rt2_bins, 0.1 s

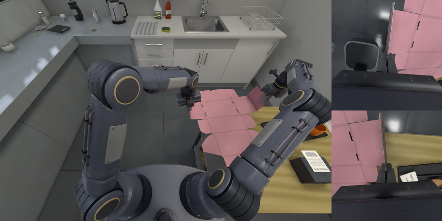R 517 -579 149, -2 8 -100, 14 -99 -8, 2. L 452 -132 165, 4 -18 -98, 14 -97 18, 2. Base. Head 0 54. Camera 46 -3 716, 58 0 -81, 0 -100 0

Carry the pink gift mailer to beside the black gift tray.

0 124 120 118 127 128 131 255 119 119 118 128 127 131 255 128 128 128 128 128
